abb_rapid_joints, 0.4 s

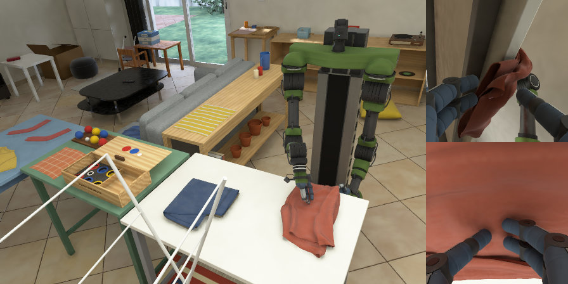R joints -23 34 90 5 -78 -158, 653 82 805, 0 34 -94, -99 -15 -5, 12, tips 0 -15 146, 12 14 147, -12 14 146. L joints -3 -6 62 -5 110 -164, 474 159 728, 76 -29 58, -54 21 81, 44, tips 0 31 146, 12 -29 147, -12 -30 146. Torso joints 398. Base. Camera 1801 401 1852, -69 -50 -52, -54 84 -9
T_ROB_R: MoveAbsJ [-23.2,34.1,90.2,4.6,-77.8,-157.6], vmax, fine, tool0;
T_ROB_R: g_MoveTo 11.9;
T_ROB_R: Set_thumb [0.0,-14.9,145.5];
T_ROB_R: Set_index [11.5,14.3,146.8];
T_ROB_R: Set_middle [-11.5,13.9,146.4];
T_ROB_L: MoveAbsJ [-2.7,-6.0,62.2,-4.6,110.1,-163.9], vmax, fine, tool0;
T_ROB_L: g_MoveTo 43.6;
T_ROB_L: Set_thumb [0.0,31.1,145.7];
T_ROB_L: Set_index [11.5,-29.5,146.7];
T_ROB_L: Set_middle [-11.5,-29.6,146.4];
Set_torso [397.7];
Set_base [0.0,0.0,0.0];

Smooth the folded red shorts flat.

T_ROB_R: g_MoveTo 12.7;
T_ROB_R: Set_thumb [0.0,-15.1,145.9];
T_ROB_R: Set_index [11.5,15.8,146.7];
T_ROB_R: Set_middle [-11.5,14.2,146.5];
T_ROB_L: MoveAbsJ [-3.2,-2.3,58.2,-4.2,110.8,-165.1], vmax, fine, tool0;
T_ROB_L: g_MoveTo 43.9;
T_ROB_L: Set_thumb [0.0,30.6,145.2];
T_ROB_L: Set_index [11.5,-29.8,146.7];
T_ROB_L: Set_middle [-11.5,-30.0,146.4];
Set_base [-0.2,0.0,0.0];
